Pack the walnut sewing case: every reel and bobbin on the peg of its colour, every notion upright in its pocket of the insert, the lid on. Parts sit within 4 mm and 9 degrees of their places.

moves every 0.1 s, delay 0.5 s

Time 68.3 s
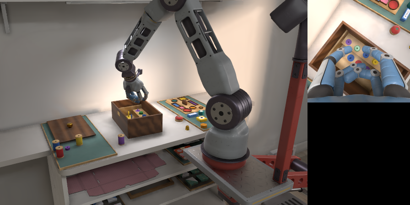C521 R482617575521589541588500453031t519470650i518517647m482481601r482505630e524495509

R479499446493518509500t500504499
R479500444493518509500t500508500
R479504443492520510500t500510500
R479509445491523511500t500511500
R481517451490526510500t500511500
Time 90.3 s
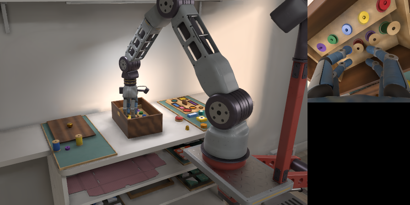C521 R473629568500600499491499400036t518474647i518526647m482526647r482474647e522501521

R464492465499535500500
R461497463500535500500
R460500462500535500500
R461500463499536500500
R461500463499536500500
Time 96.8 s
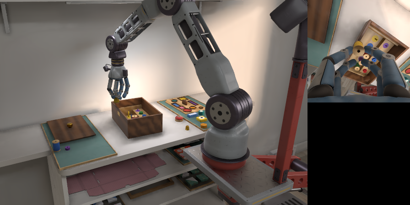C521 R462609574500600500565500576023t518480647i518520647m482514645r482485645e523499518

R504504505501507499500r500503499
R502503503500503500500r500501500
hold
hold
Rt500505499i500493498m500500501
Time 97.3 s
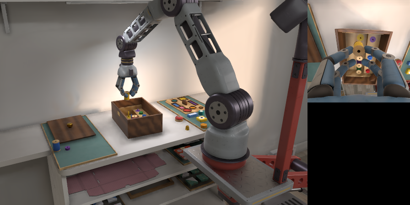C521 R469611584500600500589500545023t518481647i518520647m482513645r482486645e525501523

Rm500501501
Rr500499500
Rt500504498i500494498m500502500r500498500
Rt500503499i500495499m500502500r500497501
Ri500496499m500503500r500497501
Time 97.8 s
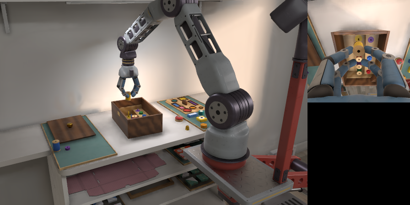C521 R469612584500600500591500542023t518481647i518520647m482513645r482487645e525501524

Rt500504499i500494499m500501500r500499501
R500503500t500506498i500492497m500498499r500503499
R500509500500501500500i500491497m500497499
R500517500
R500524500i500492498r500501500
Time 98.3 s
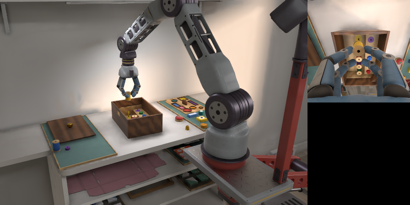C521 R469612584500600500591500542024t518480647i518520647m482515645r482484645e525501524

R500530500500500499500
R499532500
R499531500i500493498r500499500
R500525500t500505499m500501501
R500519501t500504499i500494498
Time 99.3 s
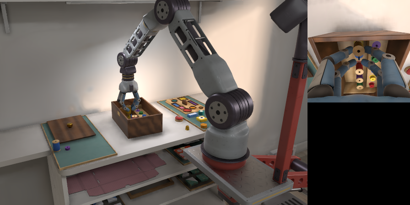C521 R469632584501600500591499542023t518480647i518520647m482514645r482486645e518509530

R500500500499500500500i500496499m500502501r500498500
Ri500495499r500499500
Rt500504499i500494499m500499500r500501500
Ri500493498m500498499
Rt500502499i500497499m500499500r500501500
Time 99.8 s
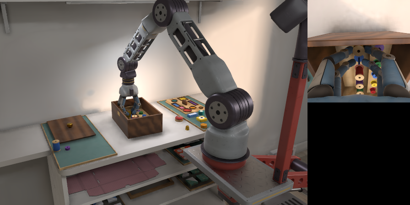C521 R469636584501600500591499542024t518480647i518520647m482515645r482484646e517510532

Rt500500499i500501500m500501500r500499500
Rt500499500r500498500
Ri500501500m500502500
Rt500499500i500501500m500502500r500498500
Rt500499500i500502500m500503500r500498500
Rt500495500i500505500m500506500r500494500
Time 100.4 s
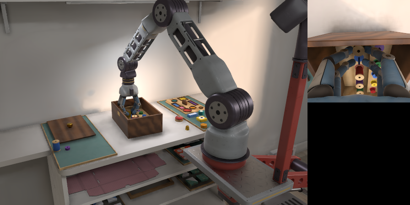C521 R469635584501600499591499542024t518480647i518520647m482515646r482484646e517511532

Rt500496500i500504499m500507500
Rr500495501
Rm500503501
hold
Ri500499500r500499500
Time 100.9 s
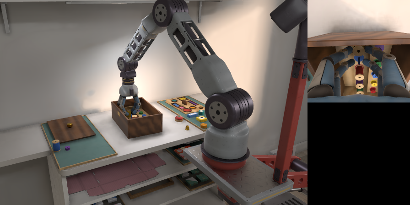C521 R469635584501600499591499542028t518478647i518522648m482518646r482481646e517511532

Ri500499500
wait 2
R500492500
R500482500i500501500
R498470498
R495465493500499500500
R485463481500498500500
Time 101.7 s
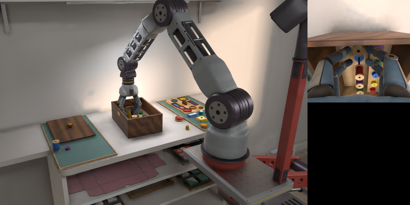C521 R469635584501600499591499542034t518475647i518524647m482525647r482475646e517511532

R474467469500497500500
R465475460500496500500
R461484455500496500500
R459491452500496500500
R459496452500496500500
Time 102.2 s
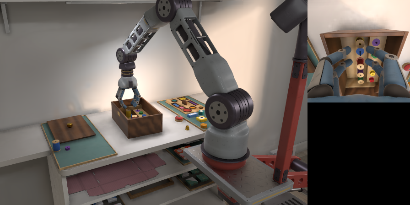C521 R467621581501600499590500543035t518475647i518525647m482525647r482475646e520504525

R459499452500496500500
R459500451500496500500
R459500451499496501500
R459500452499496501500
R459500453500496501500
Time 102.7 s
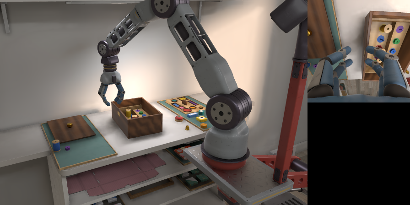C521 R447613558501600500587499549035t518475647i518525647m482525647r482475646e514501512

R459501452500496501500
R459503452499496501500
R460507452499496500500
R462512454500496500500
R465517459500496501500
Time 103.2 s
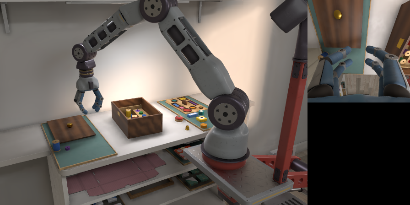C521 R426613532501600500583499555035t518475647i518525647m482525647r482475646e503505502

R474523470
R483525480499498501500
R491521490
R496515496
R499509500
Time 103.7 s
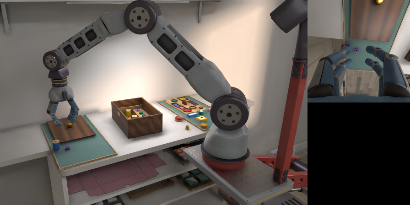C521 R406617508501600500579499561035t518475647i518525647m482525647r482475646e490514491

R500506500
hold
hold
hold
hold
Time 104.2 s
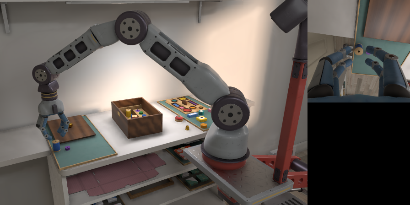C521 R401627502500600500578500563035t518475647i518525647m482525647r482475646e485520490

hold
R501504500t500504500i500496500m500496500r500503500
R501509500t500505500i500495500m500495500r500505500
R501513500t500502500i500498500m500499500r500502500
R501514500t500507498i500491498m500490497r500509498
R500512500t500501500i500499500m500499500r500501500
R500509500t500504499i500495499m500494499r500504499
R500506500t500498501i500502501m500503501r500498501
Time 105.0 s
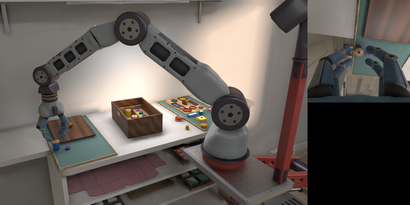C521 R402629502500600500578501563031t518476647i518524647m482523647r482476646e484521490

R500505500
R500504500
hold
hold
hold
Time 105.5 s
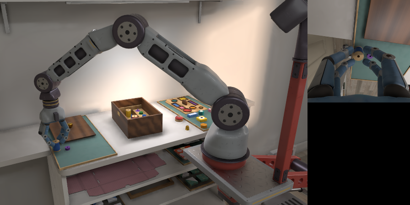C521 R402634502500600500578500563021t518481646i518518646m482517646r482482646e483523490

Rt500504500i500496500m500497500r500503500
Rt500506500i500495500m500495500r500505500
Ri500495500
Rt500506500i500495500m500495500r500505500
Rt500505500i500495500m500495500r500505500
Rt500505500i500495500m500495500r500505500
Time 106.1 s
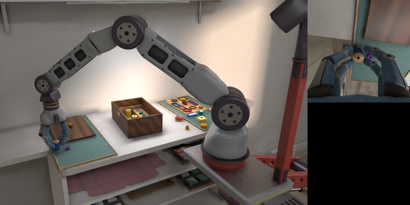C521 R402636502500600500578500563023t518480647i518519647m482519646r482481646e482524490

Rt500506500i500495500m500495500r500505500
Rt500505500i500495500m500495500r500505500
Rt500501500i500495500m500499500r500505500
Ri500494500m500501500r500505500
Rt500504498i500496498m500496498r500503498
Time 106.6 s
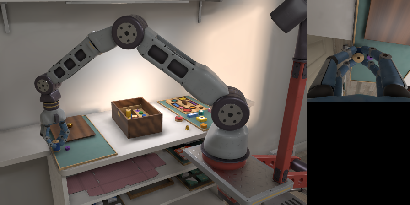C521 R402636502500600500578500563006t518489647i518512647m482512647r482488647e482524490

Rt500509496i500492496m500490496r500507496
Rt500512495i500489494m500484494r500511494
Ri500487493m500486494r500512494
R500495500
R500488500r500511495
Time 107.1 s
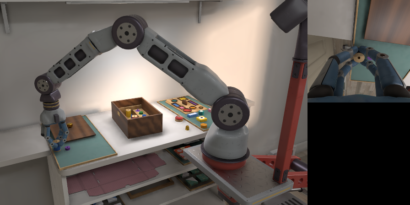C521 R402636502500600500578500563000t518492647i518507648m482511647r482492647e482524490

R501478501
R503471503
R510464510500502500500
R518462519500504499500
R527464529500505500500
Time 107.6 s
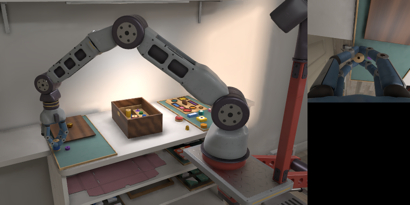C521 R402633502500600500578501563000t519495646i518507646m482506646r482494645e483523490

R534472535500505500500
R538478540500504500500
R540486542500504499500
R541490543500504499500
R541494543500504499500
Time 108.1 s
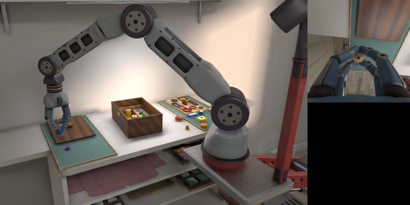C521 R409616510500600500581500559000t519495646i518507646m482506646r482494645e493512492

R541496543501503499500
R541498543501503499500
R541500543500503500500
R541501544500503500500
R541501544
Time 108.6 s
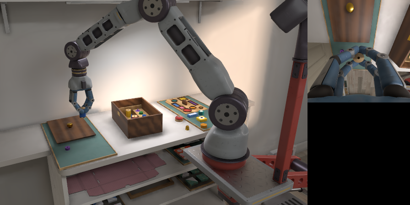C521 R429609532500600499585501553000t519495646i518507646m482506646r482494645e507502501

R542501543501503499500
R540502542500503499500
R537503540500503500500
R533503535500503500500
R528504528501503499500
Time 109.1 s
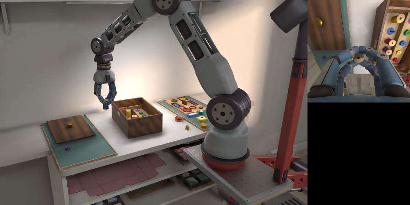C521 R450608555499600499587501549000t519495646i518507646m482506646r482494645e519498509

R520505521501503499500
R512505513
R507504507
R503503504
R502502502
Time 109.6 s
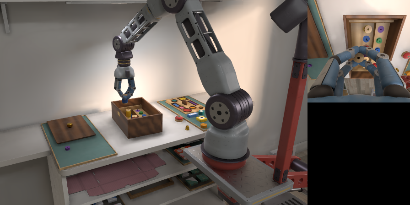C521 R469610575500600500590500543000t519495646i518507646m482506646r482494645e526497517

hold
hold
hold
hold
hold
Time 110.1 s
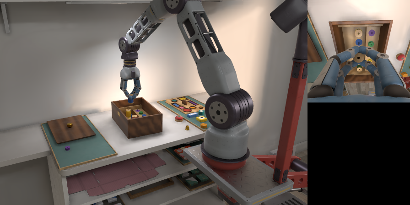C521 R472612578500600500591500542000t519495646i518507646m482506646r482494645e527498520

R500506500
R500513500
R500521500
R500526500
R500531500501500500500
R500532500
R500528500
R500523500
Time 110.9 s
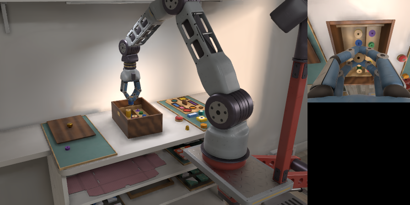C521 R472616578500600500591500542000t519495646i518507646m482506646r482494645e525499521

R500516500
R500511500
R500508500
R500507500
R500504500
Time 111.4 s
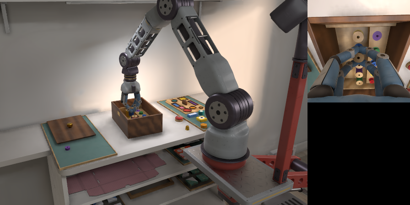C521 R472631578500600501591499542000t519495646i518507646m482506646r482494645e520505526

hold
hold
Ri500488494
Rt499503498i500494496m500495497r500505497
Rt499493500i500504499m500506500r500495500
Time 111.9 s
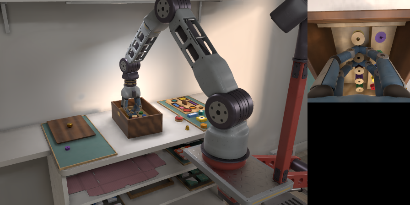C521 R472636578500600501591499542000t519495646i518507646m482506646r482494645e519507528

Rt499486501i500512501m500512501r500488501
Rt499486501i500513501m500513501r500486501
Rt500489500i500512501m500511501r500487501
Rt500496500i500505501m500505501r500495501
Rt500499500i500501500
Rt500501500
Rm500499500r500501500
hold
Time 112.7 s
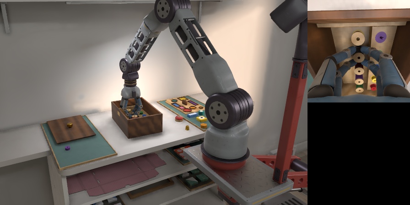C521 R472636578500600501591499542021t518481647i518518646m482518646r482481646e519507528

hold
R500492500t500501500i500498500m500497499r500503499
R500482500t500505499i500493498m500492498r500508498
R499470499t500501500i500499500m500498500r500502500
R497463496500498500500m500501500r500499500
R488461488498489500500r500497501
R480465478496478500500
R475476472495471501500
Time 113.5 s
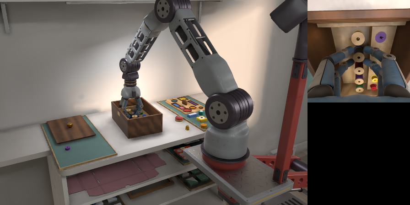C521 R472633578500600501591499542022t519481646i518519646m482518647r482481646e520505527

R474485470495468502500
R470494468495466503500
R469496466495465503500
R469499467495465504500
R471500468494466505500
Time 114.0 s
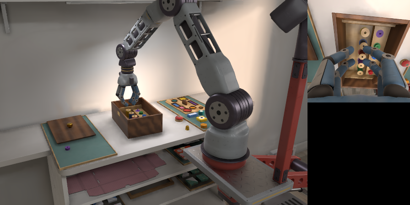C521 R465615570500600497576502565020t519482646i518518646m482518646r482482647e523499518

R472500469494466506500
R472500469494466506500
R472500470495466507500
R472501470495465507500
R472499469494465508500
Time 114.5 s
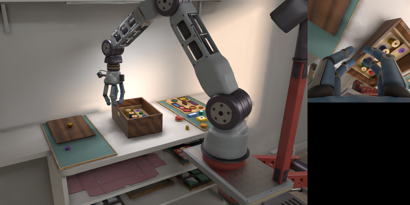C521 R451613554498599489530511595020t519482646i518518646m482518646r482482647e516500513

R472500468494466509500
R472501468494466510500
R470502468494466511500
R471505469494466511500
R473507471494466512500
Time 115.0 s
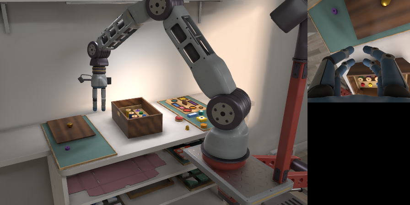C521 R435613536498597477462521590020t519482646i518518646m482518646r482482647e508504510

R476511474494466512500
R479516477494467513500
R481527480494470512500
R484536483495475511500
R490540489497485507500
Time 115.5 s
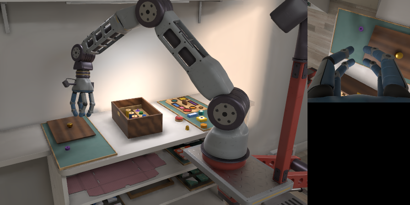C521 R421614519498594465414516548020t519482646i518518646m482518646r482482647e499511507

R496536496
R499527499
R500517500
R500509500
R500506501
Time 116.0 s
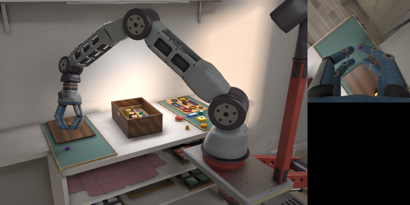C521 R412629509500590456400501502020t519482646i518518646m482518646r482482647e488522507

hold
hold
hold
hold
hold
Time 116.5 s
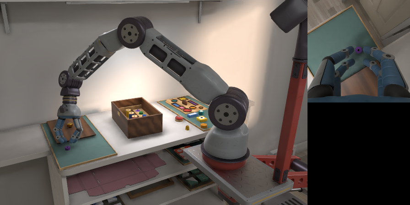C521 R412637509499590456400500502020t519482646i518518646m482518646r482482647e485527508

Ri500505500m500486495r500488500
Rm500484493
Ri500504500m500484493r500488500
Rm500485492r500487500
Rm500486491r500488500
Rm500486491
Rm500487490
Rm500488489
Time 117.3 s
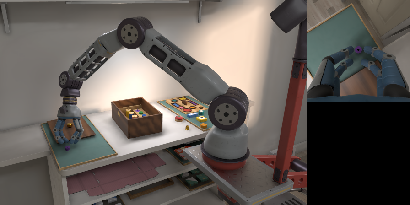C521 R412638509499590456400500502024t519482646i518522646m482506642r482473647e485527509

Rm500491490
Rm500494492r500499500
Rm500496493
Rm500498494
Ri500502500m500498494r500510500
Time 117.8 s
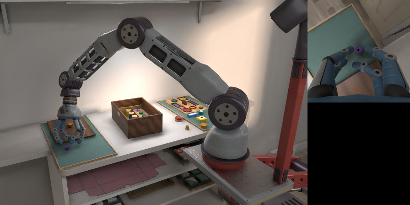C521 R412638509499590456400500502025t519482646i518523646m482485627r482460647e485527509

Rm500499494r500510501
Rm500499494r500517497
Rm500500494r500517496
Rm500500495r500517496
Rm500500494r500516494
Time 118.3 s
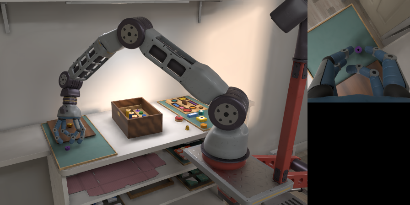C521 R412638509499590456400500502025t519482646i518523646m482478617r482459647e485527509

Rm500500494r500516494
Rm500500494r500515493
Rm500501494r500514492
Rm500501494r500514491
Rr500513491
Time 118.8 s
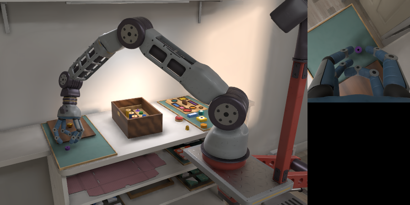C521 R412638509499590456400500502027t519482646i518525647m482477608r482482643e485527509

Rr500512490
Rr500512489
R500501500r500505496
R500505499r500505495
R500509499
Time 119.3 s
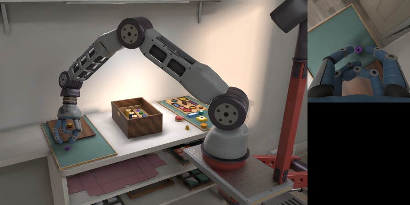C521 R412638509499590456400500502027t519481646i518525647m482479599r482503632e485527509

R501511499
R501510499
R500508500
R500507500
R500504500
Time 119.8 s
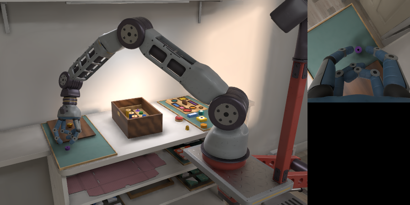C521 R412639509499590456400500502027t519481646i518525647m482480598r482508627e485527509

hold
hold
Ri500497501
hold
hold
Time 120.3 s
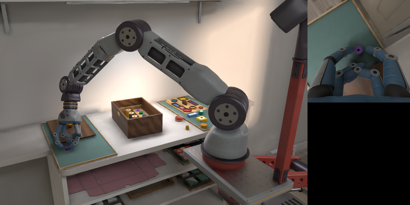C521 R412643509499590456400500502027t519481646i518525647m482480597r482508626e483529509

Ri500496500
Ri500496500
Ri500496500
Ri500495500
Ri500495499
Ri500495499
hold
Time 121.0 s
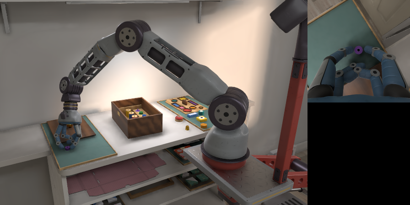C521 R412643509499590456400500502023t519481646i518520647m482480597r482508626e483529509

Ri500496499
Ri500495499
hold
R500502500i500495499
R500503500
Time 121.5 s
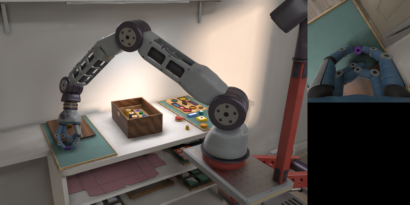C521 R412643509499590456400500502018t519481646i518515647m482480597r482508626e483529509

hold
R500501500
R500492500
R501482501501499500500i500497498
R503471503502496502500
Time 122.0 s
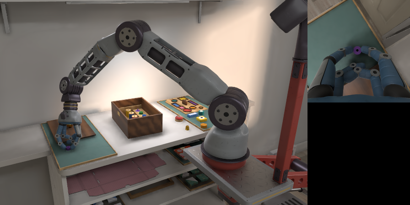C521 R412644509499590456400500502017t519480647i518513647m482480597r482508626e483530509

R505467506504491503500i500499499
R509467510507483504500
R511472513510476505500i500500501
R514478515511471506500
R515482517511469506500
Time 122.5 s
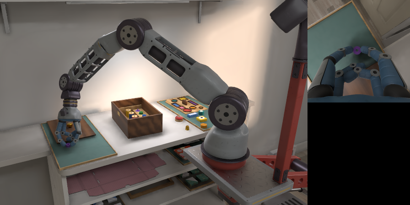C521 R413637509499590457400499500016t519480647i518512646m482480597r482508626e486526508

R516485519510469504500
R518487521510469503500
R521489524510468502500
R523489526509468501500
R525492529508468499500
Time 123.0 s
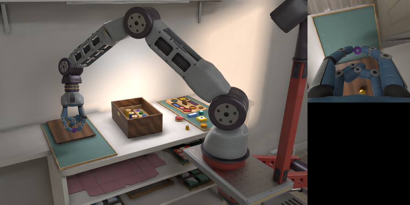C521 R419624517504596473410492458018t519480647i518514647m482480597r482508626e493516505

R527493532508467498500
R529495535508467498500
R532496537507467497500
R534498539507468495500
R536499541506468494500
